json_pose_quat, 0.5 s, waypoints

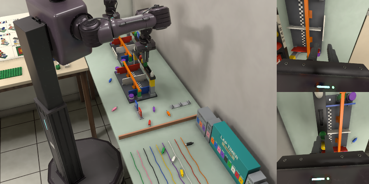R 467 -120 974, 0 0 -100, -93 37 0, 10. L 550 309 972, 0 0 -100, -92 38 0, 25. Base. Camera -514 -1220 1963, 49 59 -64, 75 -66 -3
{"right": {"position": [0.467, -0.120, 0.974], "rotation": [0.001, 0.561, -0.827, 0.000], "gripper": 0.010}, "left": {"position": [0.550, 0.309, 0.972], "rotation": [0.001, 0.555, -0.832, 0.000], "gripper": 0.025}, "base": [0.000, 0.000, 0.000]}

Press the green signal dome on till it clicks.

{"right": {"position": [0.466, -0.121, 0.964], "rotation": [0.001, 0.557, -0.830, -0.002], "gripper": 0.000}, "left": {"position": [0.550, 0.309, 0.971], "rotation": [0.001, 0.555, -0.832, -0.001]}}
